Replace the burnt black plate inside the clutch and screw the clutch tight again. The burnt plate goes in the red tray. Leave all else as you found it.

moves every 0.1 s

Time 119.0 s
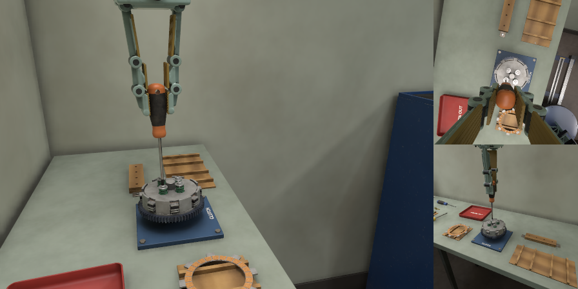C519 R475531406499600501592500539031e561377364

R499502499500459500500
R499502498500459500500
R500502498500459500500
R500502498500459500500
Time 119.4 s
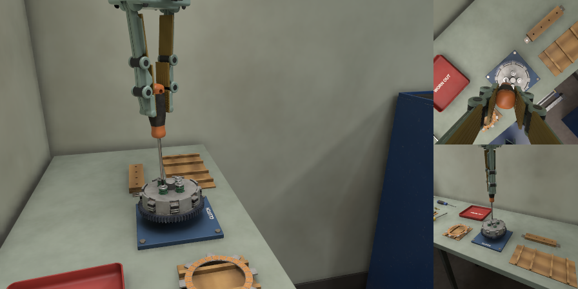C519 R474531406500600501554500584031e561377364

R500502498499459500500
R501502498499459500500
R501502499500459499500
R501502498500459500500
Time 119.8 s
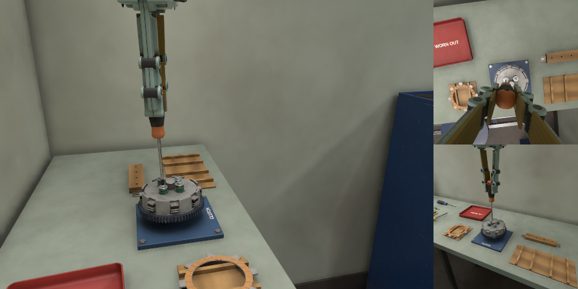C519 R474531405500600500495500600031e561377364

R502502499500459500500
R501502499500459499500
R501502499500459499500
R502502499500459500500
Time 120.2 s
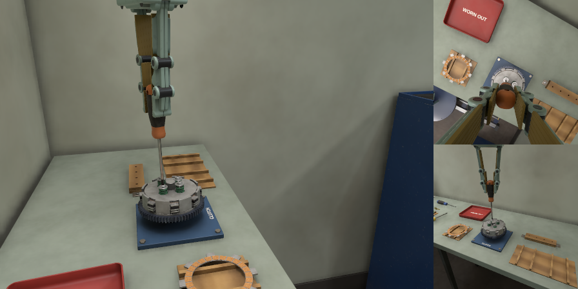C519 R475531405500600500439500579031e561377363

R503502500500459500500
R502502500500460499500
R501502500500460499500
R502502500500459499500
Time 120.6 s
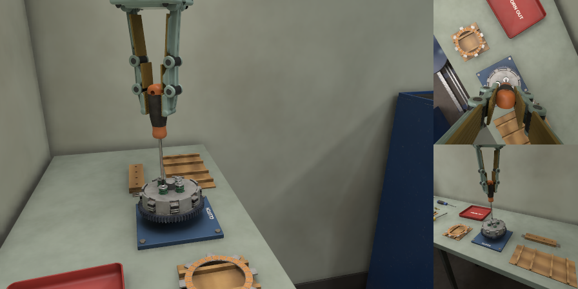C519 R475531405500600500405500530031e561377364

R502502500500459500500
R502502500501459500500
R501502501501459500500
R501502501500459499500
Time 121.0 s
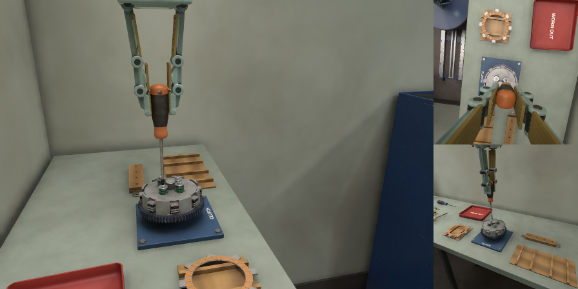C519 R476531405500600500405500470031e562376363

R501502502500459499500
R501502501500459500500
R501500501501470500500
R500496500501489500500
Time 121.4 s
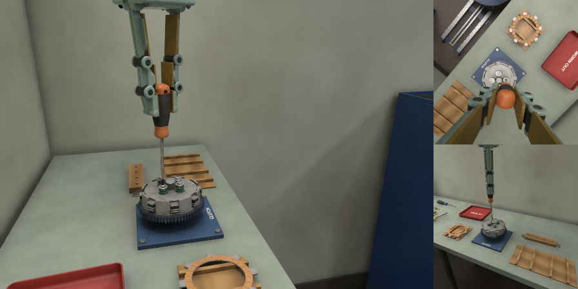C519 R476531405500600500434500425031e562377364

R500494500500510500500
R501495499500528501500
R500499499500538500500
R499500499500541500500
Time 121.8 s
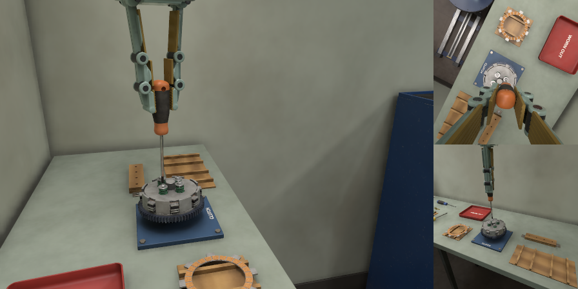C519 R476529405500600500413500451031e563376363

R499500499500541500500
R499500499500541500500
R499500499500541500500
R499500499500541500500
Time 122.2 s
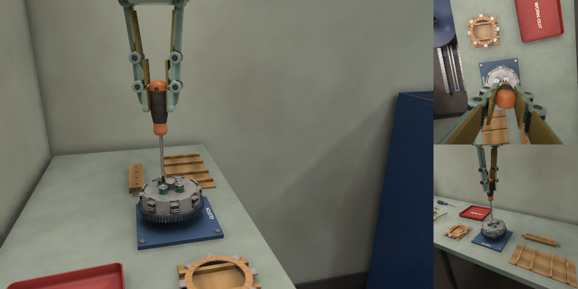C519 R476530405500600500401500511031e562376363

R498500500499541500500
R498499500499541500500
R499500500500541500500
R499499500500541500500
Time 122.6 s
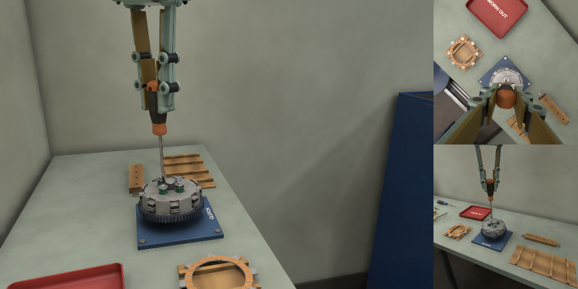C519 R475530404500600500426500567031e562376363

R498500501500541500500
R498500501500541500500
R499500501500541500500
R499499501500541500500
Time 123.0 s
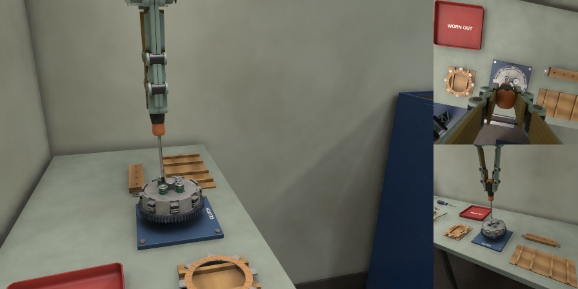C519 R474530405500600500479500598031e561377363

R499499502500541500500
R499500501500541500500
R500500501500541500500
R500500501500541500500
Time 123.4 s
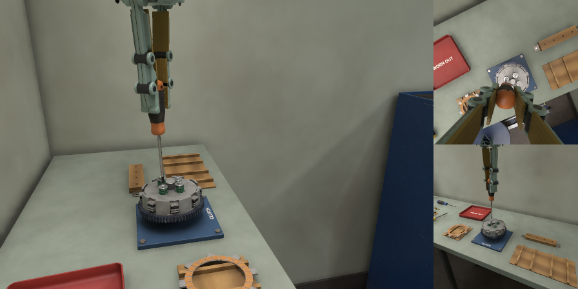C519 R474530405500600500540500592031e561377364

R500499502500542500500
R500500502500542500500
R501500501500541500500
R501500501500541500500
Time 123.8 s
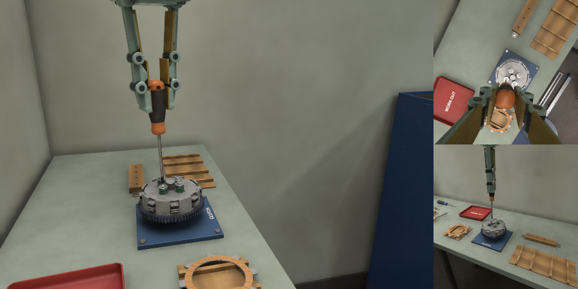C519 R474530406500600500586500550031e561377364

R501499501500541500500
R501500501500541500500
R501500501500541500500
R501500501500541500500
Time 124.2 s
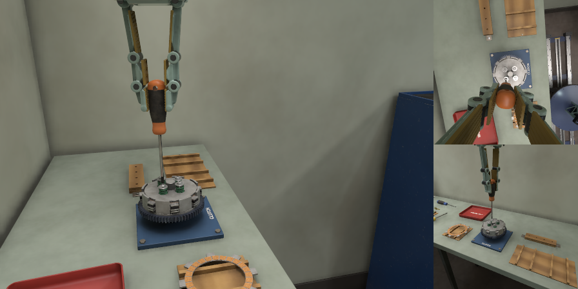C519 R475530406500600500600500490031e561377364

R502499500500541500500
R502500500500541500500
R501501500500534500500
R500503500500520500500
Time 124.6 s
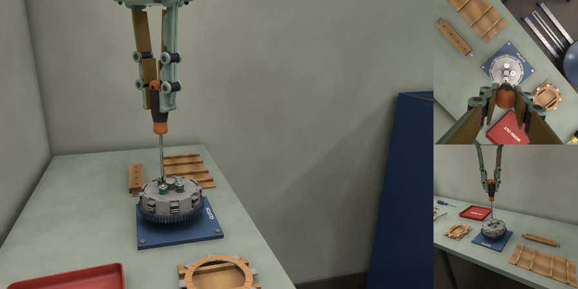C519 R475530406500600500578500437031e562377364

R500504500500508500500
R500504500
R500503500500501500500
R500502500
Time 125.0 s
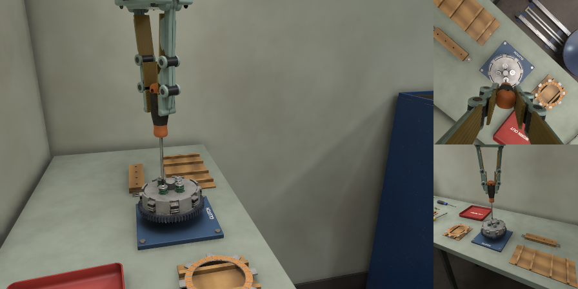C519 R475531406500600500573500431031e561377364

hold
hold
R500502500500483501500
R499502500500466501500
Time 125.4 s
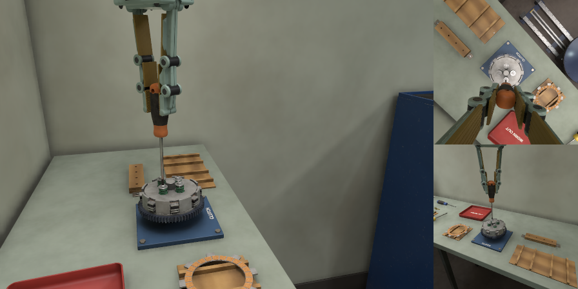C519 R475531407500600500583500444031e561377365

R498502499500459500500
R498502499500459500500
R499502499500459501500
R499502499500459501500
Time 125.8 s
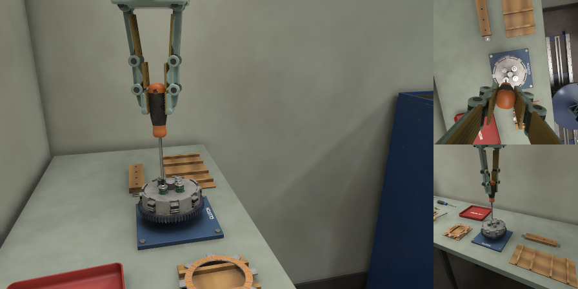C519 R475531406500600500600500502031e561377364

R499502499500459500500
R499502499500459500500
R500502499499459500500
R499502499499459500500
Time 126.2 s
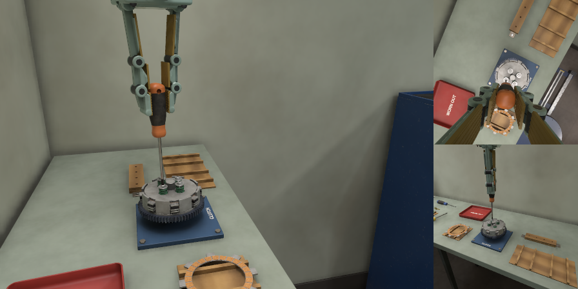C519 R474531406500600500581500559031e561377364

R499502498500459500500
R500502497500459500500
R500502498500459500500
R500502499499459500500
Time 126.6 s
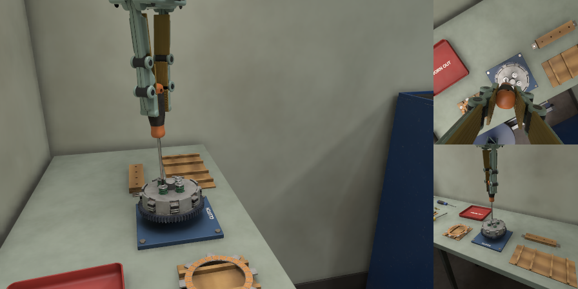C519 R474531405500600501533500595031e561377364

R501502499499459500500
R501502498500459500500
R501502498500459500500
R501502498500459500500
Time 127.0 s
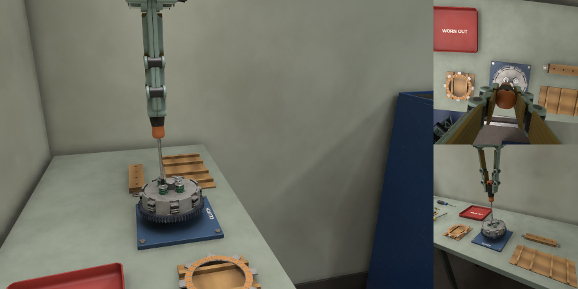C519 R474531405500600500480500598031e561377363

R502502499499460500500
R502502499500460499500
R502502499500459499500
R502502499500459499500
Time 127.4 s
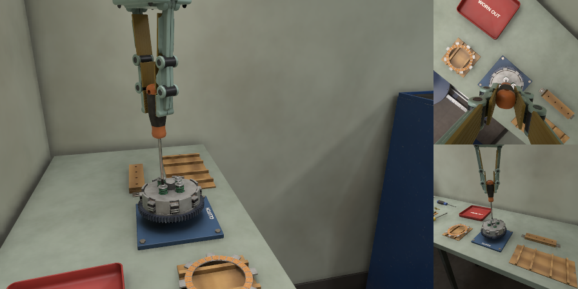C519 R475531404500600500423500564031e561377363

R502502500500459500500
R502502500500459500500
R502502500500459499500
R502502500500459499500
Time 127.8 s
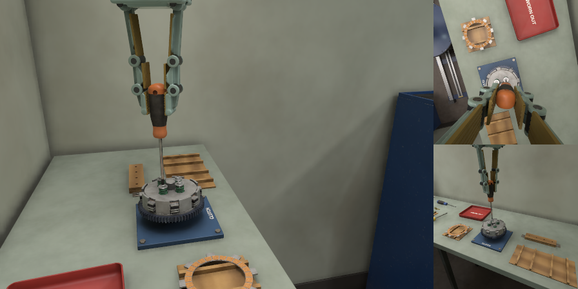C519 R475531405500600500400500508031e562377364

R502502501500459500500
R502502501500459500500
R501502501501459500500
R501502501501459500500
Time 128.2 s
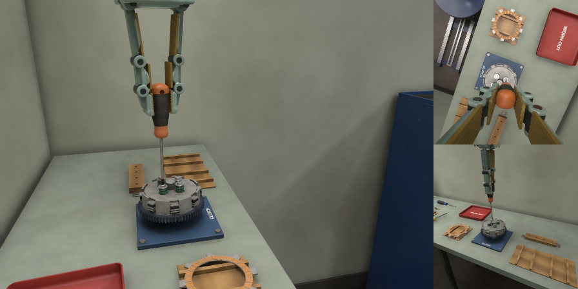C519 R476531405500600500414500449031e562377364

R501502501501459500500
R501499501500470500500
R500496500500489500500
R500494500500510500500
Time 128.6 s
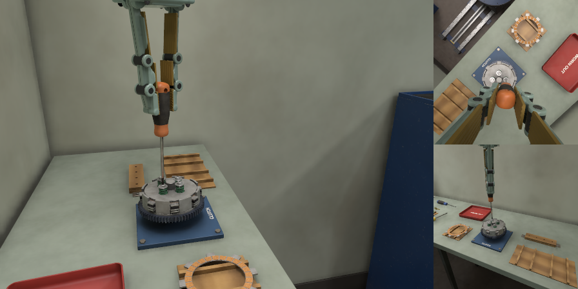C519 R476530405500600500433500426031e562376364

R500495499500528500500
R500499499500538500500
R499500499500541500500
R499500499500541500500
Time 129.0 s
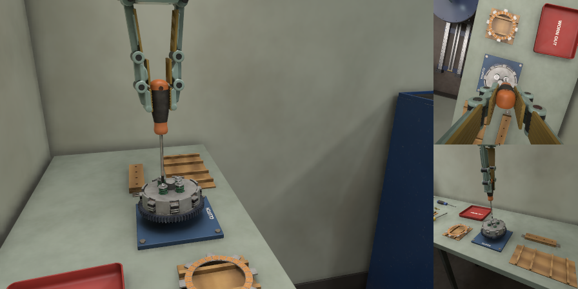C519 R476529405500600500404500473031e563376363

R499500499500541500500
R499500499500541500500
R499500499500541500500
R498500500500541500500
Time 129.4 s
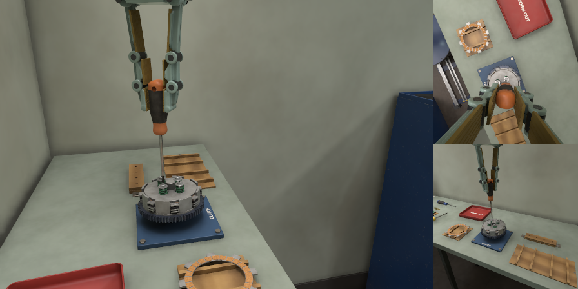C519 R475529404500600500406500534031e562376363

R498500500499541500500
R499500500499541500500
R499499500500541500500
R498499501500541500500
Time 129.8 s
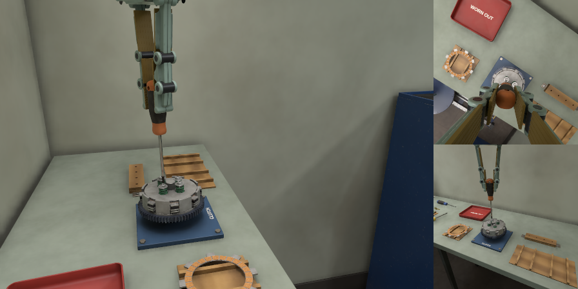C519 R475529404500600500444500583031e562376363

R498500501500541500500
R499500501500541500500
R499499501500541500500
R499499502500541500500
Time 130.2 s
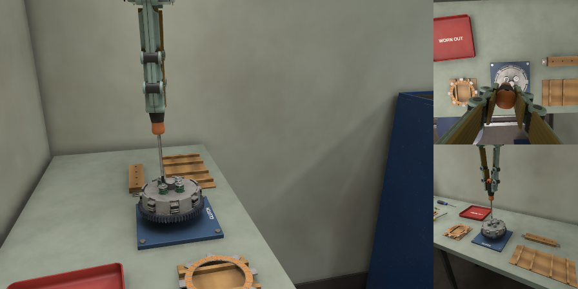C519 R474529405500600500502500600031e561377363

R500500502500541500500
R500500501500541500500
R500500501500542500500
R500500501500542500500
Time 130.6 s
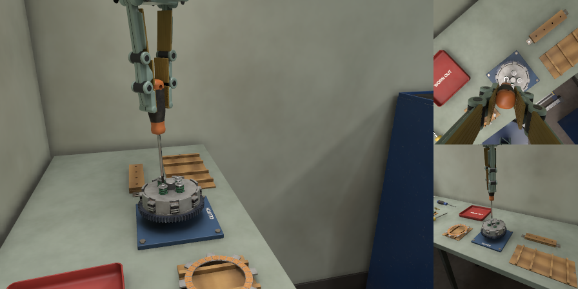C519 R474529406500600500561500579031e561377364

R500500501500541500500
R501499501500541500500
R501500502500541500500
R501500501500541500500
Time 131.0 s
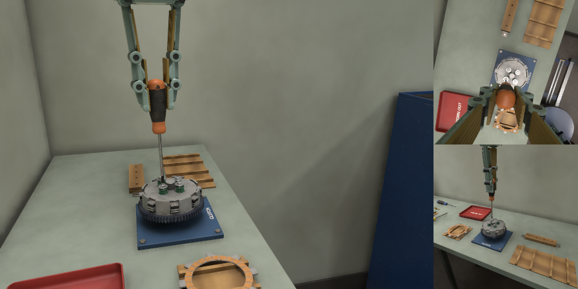C519 R475529406500600500596500529031e562377364

R501500501500541500500
R501499501500541500500
R501499501500541500500
R501500500500541500500
